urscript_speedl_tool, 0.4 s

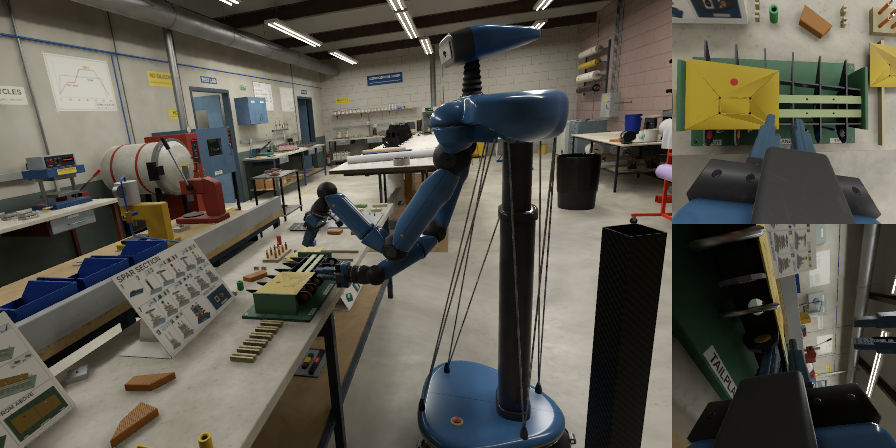R -115 570 1464, -96 -1 29, 1 -100 0, 16. L -149 445 1487, -42 88 20, 43 0 91, 26. Base. Camera 1434, -2 25 97, 100 9 0

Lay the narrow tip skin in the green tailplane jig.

speedl(in_tool([-0.040, 0.084, -0.012, 0.08, 0.00, 0.00]), a=5) # right
rq_move(213) # right
speedl(in_tool([0.000, 0.000, 0.000, 0.00, 0.00, 0.00]), a=5) # left
rq_move(184) # left
set_base([0.000, 0.000, 0.000])
